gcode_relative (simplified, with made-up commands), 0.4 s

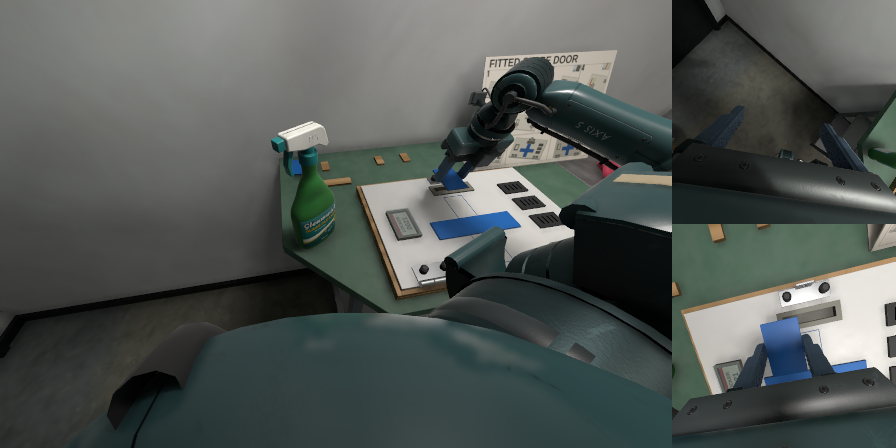R 323 -494 95, 24 -9 -97, -35 -94 0, 49. L 396 302 310, 46 7 -88, 14 -99 -1, 105. Base. Head -31 49. Camera 96 -40 419, 56 -34 -76, -52 -86 0

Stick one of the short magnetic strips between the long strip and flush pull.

T1 G91 G1 X-37.3 Y-20.1 Z-28.2 A0.0 B0.0 C0.0 S35.9
